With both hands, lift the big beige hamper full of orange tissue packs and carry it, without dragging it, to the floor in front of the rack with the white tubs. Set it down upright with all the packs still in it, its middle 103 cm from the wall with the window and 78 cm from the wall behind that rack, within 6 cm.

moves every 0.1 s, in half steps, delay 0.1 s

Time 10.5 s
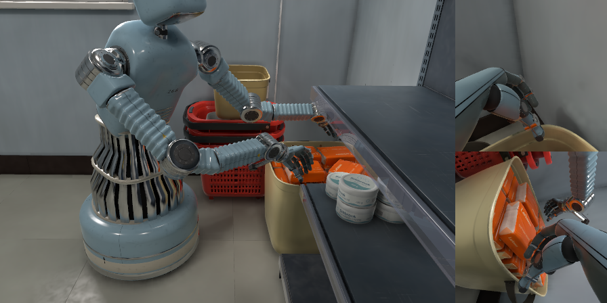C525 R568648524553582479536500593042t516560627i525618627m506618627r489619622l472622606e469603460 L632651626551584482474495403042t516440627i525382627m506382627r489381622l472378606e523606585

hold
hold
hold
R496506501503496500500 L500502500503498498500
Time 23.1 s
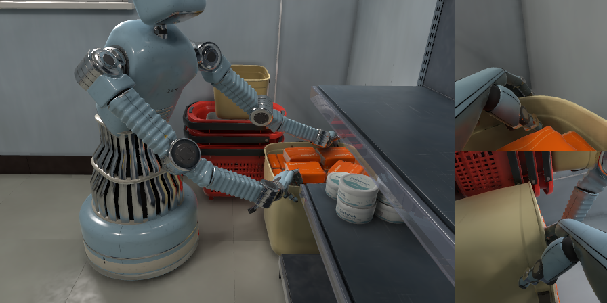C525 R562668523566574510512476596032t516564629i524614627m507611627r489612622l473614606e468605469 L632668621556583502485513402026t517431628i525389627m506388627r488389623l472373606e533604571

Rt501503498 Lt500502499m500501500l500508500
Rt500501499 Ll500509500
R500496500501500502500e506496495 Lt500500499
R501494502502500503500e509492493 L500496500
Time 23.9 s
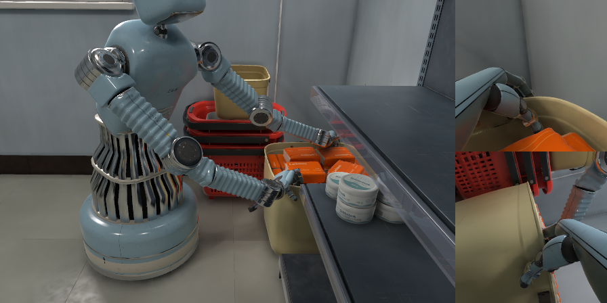C525 R563668523564576511512476596028t516567626i524611627m506611627r489612622l473614606e469604468 L632667622556583502485513402027t517432626i525389627m506389627r488388623l472385606e533604571

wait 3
L497496500
R498498501
hold
R499498498
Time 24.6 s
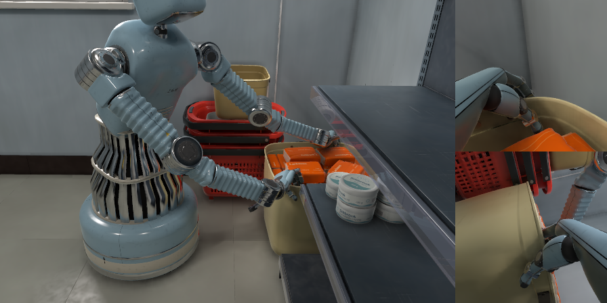C525 R563667524564576511512476596028t516567626i524611627m506611627r489612622l473614606e469604468 L632667621556583502485513402027t517432626i525389627m506389627r488388623l472385606e532605571

hold
Rt500504502i500495500m500495500r500495500l500495500 Lt500497502i500505500m500505500r500505500l500505500
Rt500506500 Lt500496500
Rt500505499i500495500m500495500r500495500l500495500 Lt500495500i500505500m500505500r500505500l501505500
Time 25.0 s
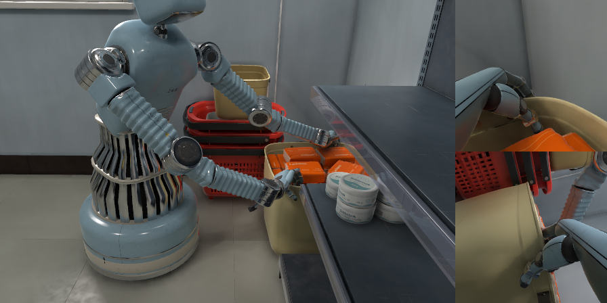C525 R562667523564576511512476596025t516569627i524610627m506610627r489610622l472613606e469604467 L632667621556583502485513402025t517431627i525390627m506390628r488390623l472387606e532605571

Rt500503498i500495500m500495500r500495500l500495500 L500498500i500505500m500505500r500505500l501505500
Rt500502499i500495500m500495500r500495500l500495500 Li500505500m500505500r500505500l500505500
Ri500495500m500495500r500495500l500495500 Li500505500m500505500r500505500l500505500
Ri500495500m500495500r500495500l500495500 Lt499499500i500505500m500505500r500505500l500505500
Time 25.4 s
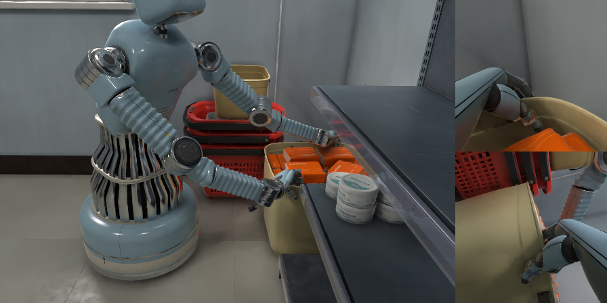C525 R563667523564576511512476596012t516575627i524603627m506603627r489603622l472606606e469604467 L632667621556583502485513402012t517426627i525397628m506397628r488397623l473394606e532604571

Rt499500500i500496500m500495500r500495500l500495500 Lt499494499i500505500m500505500r500506500l500505500
Rt500505500i500496500m500495500r499500500l500495500 Li500500499m500505500r500506500l500505500
Ri500496500m501500500r500501500l500496500 Lt500499500i500499500m500500499l500505500
Ri500496500m500501500l500497500 Lt500499500m500499500
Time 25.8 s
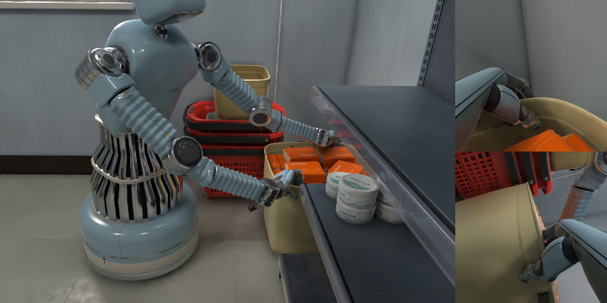C525 R563667524564576511512476596005t516576627i525597627m506597628r489599622l472600606e469604468 L632667622556583502485513402003t516421626i525401628m506403628r488404623l472400606e532604572

R499500498t500498500i500501500 L499498498t501497499i500502500m500501500r500501499l500503500
R500500497t500503499i500499499m500498499l500497500 L500498497t501488496i499507498m500505499r500503499l500500499
Rt501511496i499494498m500496499r500498500 Lt502483492i498511496m500507497l500501500
Rt502518493i498489496m500493498r500497499 Lt502483492i498512496m500507497r500504499l500502500
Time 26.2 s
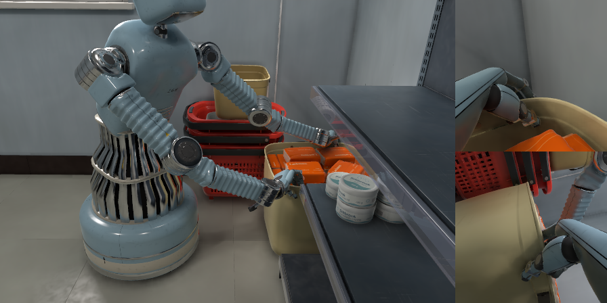C525 R563667524564576511512476596003t516578626i525597628m506598627r489600622l472596606e469604468 L632667622556583502484513402000t516418625i525402627m506403628r488405623l472404606e532605572

Rt502519492i498487496m499493498r500497499l501498499 Li498512496m499508497
Rr500497499l501497499 L499498498r501505498
hold
Rl500498500
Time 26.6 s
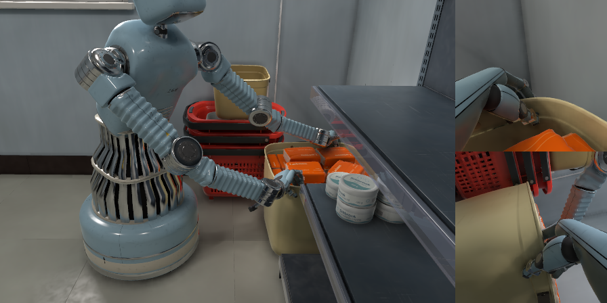C525 R563667524564576511512476596000t516582625i526595627m506596627r489598622l472596606e469604468 L632667622556583502484513402000t516416625i524403627m506404627r488405623l472405606e532604572

hold
hold
R497496500 L501494502500498500500
R498494501 L502488503
R500490503502498499500 L504484505
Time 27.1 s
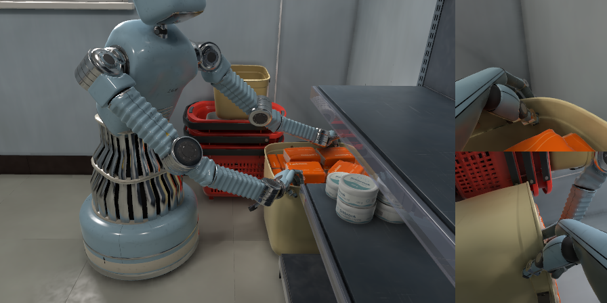C525 R563667524564576510513476596000t516582625i526595627m506596627r489598622l472595606e469604467 L632667622556583502484513402000t516416625i524403627m506405627r489406622l472406606e532604572

R500486503 L505478504
R499480506 L507470502
R499474506 L508462504
R499466506m500494497l500498500 L506454505
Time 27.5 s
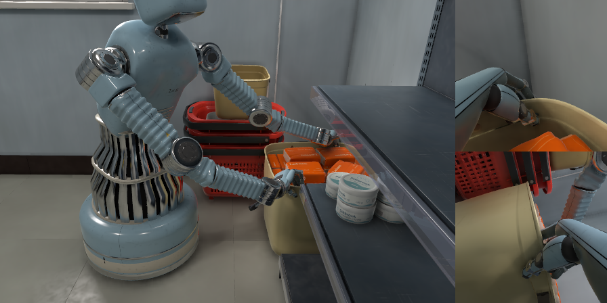C525 R563667524564576510512477596000t517582626i526595627m506596627r489598622l472594606e469604466 L632667622555584502485512402000t516417625i524404627m506405627r489406622l472406606e532605572

R499460506 L505448504t503483492r500503499
R497460502 L501452502
R497466502e499494476 L500460500
R497470500e500494477 L494456499
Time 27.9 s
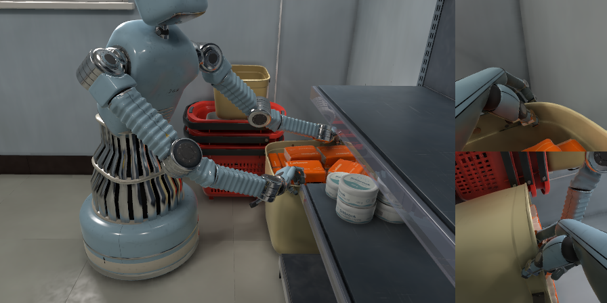C525 R563663524564576511512476596000t518581626i526594628m506596627r489598622l472593606e469603462 L634662622555583502485513402000t515417625i524404627m506405628r489406622l472405606e530606573

R492464499e499498483 L494460499
Re497498490 L494468499
R494476499e504500492 L498474497
Re504502495
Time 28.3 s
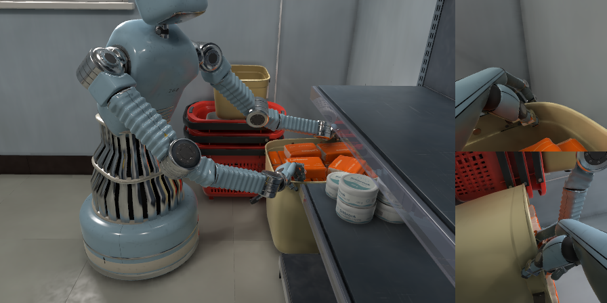C525 R563660524564576511512476596000t518581626i526594628m506596627r489598622l472593606e468603461 L633659622556583502485513402000t515417625i524404627m506405628r489406623l472405606e529606574

Re505500496
Re505498496
R494482502e506500495 L496476501
Re505502494
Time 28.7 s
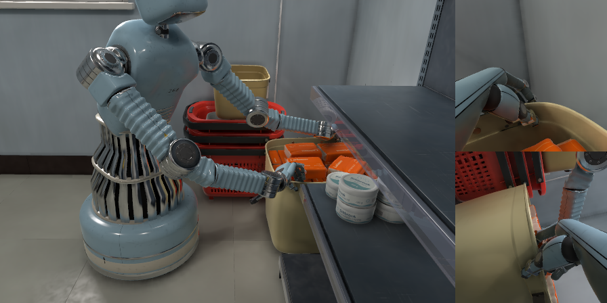C525 R563660524564576511512476596000t518581626i526594628m506596627r489598622l472593606e468603461 L633659622555583502484513402000t515417625i524404627m506405628r489406623l472405606e529606574

Re502502493
Re505498496
Re505498496
Re505498496
